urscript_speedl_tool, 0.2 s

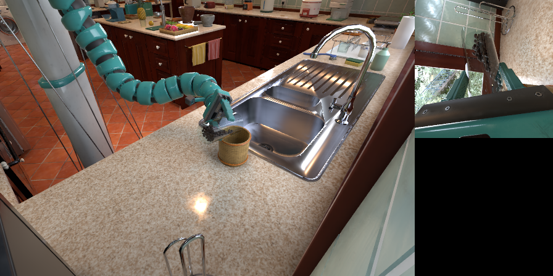R 44 352 510, 19 11 -97, -42 91 2, 65. Camera 1397, -1 61 79, 100 1 0

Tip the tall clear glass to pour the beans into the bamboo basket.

speedl(in_tool([-0.005, -0.007, -0.006, 0.09, 0.06, -0.14]), a=5)
rq_move(131)
